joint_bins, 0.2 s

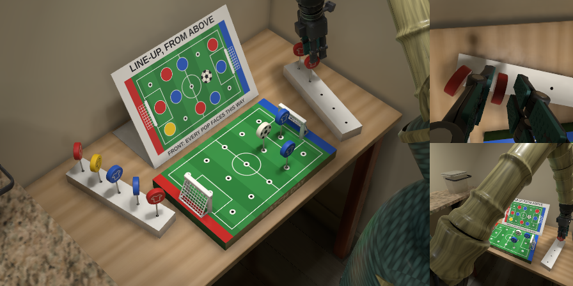R joints 136 21 -25 94 -12 -39 96, 669 -658 157, -10 -16 -98, -87 48 1, 29. Torso joints 668. Camera 10 686 1462, 39 -52 -76, -79 -61 0

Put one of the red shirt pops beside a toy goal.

123 130 130 128 127 133 130 65 127
